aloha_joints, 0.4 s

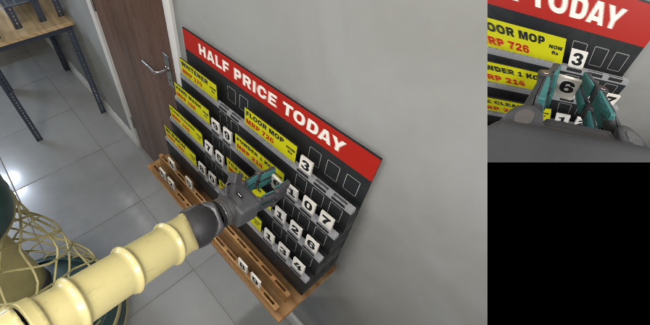R joints 108 24 59 94 -28 16 142, 926 147 352, 63 75 -20, 76 -65 -6, 39. Torso joints 655. Base. Camera 939 -359 989, -11 66 -74, 99 17 -1
[1.894, 0.412, 1.030, 1.633, -0.486, 0.282, 2.474, 0.35, 0.655, 0.000, 0.000, 0.000]

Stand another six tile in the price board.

[1.821, 0.400, 1.168, 1.421, -0.546, 0.103, 2.475, 0.27, 0.654, 0.000, 0.000, 0.000]
